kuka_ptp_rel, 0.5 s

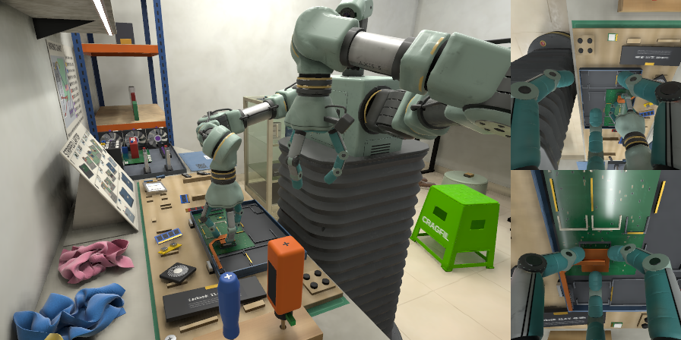R joints 77 0 -84 86 -142 116 77, 460 86 51, 0 0 -100, -86 52 0, 32, tips 0 -24 145, 22 12 146, -21 11 145. L joints 114 62 -87 126 -112 128 50, 356 291 269, 0 -1 -100, 87 49 0, 60, tips 0 38 147, 33 -19 147, -33 -19 146. Torso joints 328. Base. Camera 657 737 467, -37 -87 -33, -92 40 0

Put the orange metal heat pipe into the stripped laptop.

R: PTP_REL {A1 -0.72, A2 0.51, A3 -0.15, A4 0.14, A5 -0.03, A6 -1.06, A7 -0.82}
R: GRIP(17.8)
L: GRIP(60.3)
